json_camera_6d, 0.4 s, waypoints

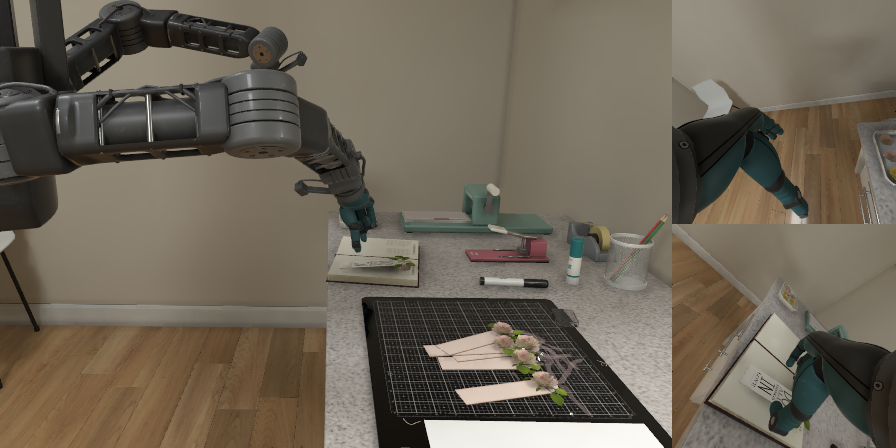R 52 43 1238, 23 94 23, 18 -28 94, 39, tips 16 11 115, 15 86 118, 6 43 74, -10 40 66. L -165 -230 1474, 15 96 24, 52 13 -84, 96, tips 15 12 123, 21 -106 124, 4 -106 125, -13 -107 122. Camera 458, 2 -96 -28
{"right": {"position": [0.052, 0.043, 1.238], "rotation": [-0.955, 0.175, 0.238, 0.184, -0.278, 0.943], "gripper": 0.039, "thumb": [0.016, 0.011, 0.115], "index": [0.015, 0.086, 0.118], "middle": [0.006, 0.043, 0.074], "ring": [-0.010, 0.040, 0.066]}, "left": {"position": [-0.165, -0.230, 1.474], "rotation": [0.841, -0.252, 0.479, 0.521, 0.135, -0.843], "gripper": 0.096, "thumb": [0.015, 0.012, 0.123], "index": [0.021, -0.106, 0.124], "middle": [0.004, -0.106, 0.125], "ring": [-0.013, -0.107, 0.122]}}

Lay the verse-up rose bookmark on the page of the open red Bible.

{"right": {"position": [0.041, 0.004, 1.163], "rotation": [-0.941, 0.228, 0.251, 0.183, -0.280, 0.942], "gripper": 0.045, "thumb": [0.014, 0.006, 0.121], "index": [0.015, 0.089, 0.122], "middle": [0.006, 0.044, 0.073], "ring": [-0.010, 0.040, 0.065]}, "left": {"position": [-0.165, -0.230, 1.474], "rotation": [0.841, -0.252, 0.479, 0.521, 0.135, -0.843], "gripper": 0.096, "thumb": [0.015, 0.012, 0.123], "index": [0.021, -0.106, 0.124], "middle": [0.004, -0.106, 0.125], "ring": [-0.013, -0.107, 0.122]}}
